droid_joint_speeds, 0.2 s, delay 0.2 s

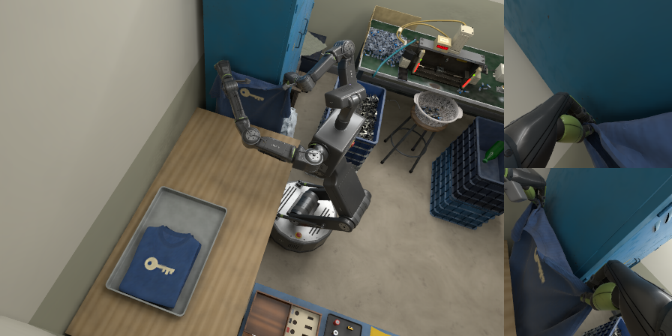R joints 144 21 -105 118 -87 101 -62, 404 -99 1152, 22 -14 -97, 81 -52 25, 0, tips 15 41 125, 22 53 126, 3 47 125, -12 47 121, -28 49 109. L joints 92 19 -71 55 87 -25 -8, 748 16 1155, 56 -43 -71, -55 44 -71, 0, tips 12 -43 124, 22 -49 125, 3 -52 126, -12 -47 122, -28 -48 109. Torso joints 368. Base. Camera -153 1213 2490, 25 -48 -84, -81 -58 9

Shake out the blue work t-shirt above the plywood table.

[-0.26, -0.03, -0.14, 0.22, -0.19, -0.16, 0.36, 1.00, 0.000, 0.000, 0.000, 0.000, 0.000, 0.000, 0.000, 0.000, 0.000, 0.000, 0.000, 0.000, 0.000, 0.000, 0.000, -0.19, 0.02, -0.08, -0.02, 0.28, 0.06, -0.38, 1.00, 0.000, 0.000, 0.000, 0.000, 0.000, 0.000, 0.000, 0.000, 0.000, 0.000, 0.000, 0.000, 0.000, 0.000, 0.000, -0.009, 0.000, 0.000, 0.00]
